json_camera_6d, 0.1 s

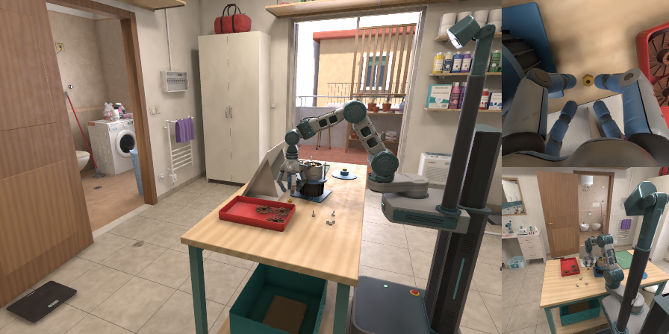R 200 109 1392, 1 96 29, -100 3 -4, 45, tips 0 -32 158, 32 0 157, 0 32 158, -32 0 158. Base. Camera 585, -1 -96 -29
{"arm": {"position": [0.200, 0.109, 1.392], "rotation": [0.046, 0.288, -0.956, -0.999, 0.026, -0.040], "gripper": 0.045, "thumb": [0.000, -0.032, 0.158], "index": [0.032, 0.000, 0.157], "middle": [0.000, 0.032, 0.158], "ring": [-0.032, 0.000, 0.158]}, "base": [0.000, 0.000, 0.000]}

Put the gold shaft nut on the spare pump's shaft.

{"arm": {"position": [0.200, 0.110, 1.392], "rotation": [0.046, 0.290, -0.956, -0.999, 0.025, -0.040], "gripper": 0.044, "thumb": [0.000, -0.029, 0.158], "index": [0.029, 0.000, 0.157], "middle": [0.000, 0.030, 0.158], "ring": [-0.030, 0.000, 0.158]}, "base": [0.000, 0.000, 0.000]}
